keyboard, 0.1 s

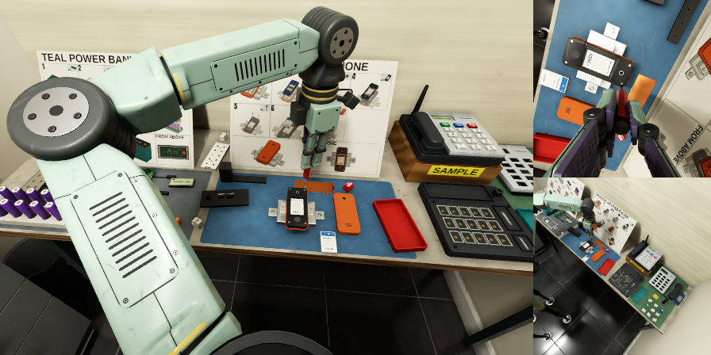R 94 376 436, 0 100 1, -30 0 95, 13. Base. Head 4 45. Camera 1319, 0 71 70, 100 0 0

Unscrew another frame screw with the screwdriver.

> q12 x12
